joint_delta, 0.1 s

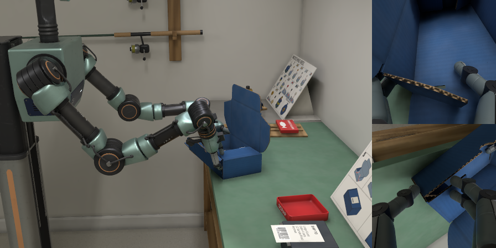R joints 31 -3 88 24 -98 -74, 620 -113 72, 30 45 -84, 4 87 48, 45, tips 0 -30 146, 12 32 149, -12 32 147. L joints 35 7 57 64 -76 -3, 670 116 24, 32 -80 -50, -95 -25 -21, 71, tips 0 40 145, 12 -50 146, -12 -46 147. Torso joints 713. Base. Camera 457 -1493 664, 3 95 -31, 100 -4 -2

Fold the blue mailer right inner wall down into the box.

R507526473562504548502t500500500i500511501m500493499 L497497498495504494503t500506501i500505500m500501500 B500500500
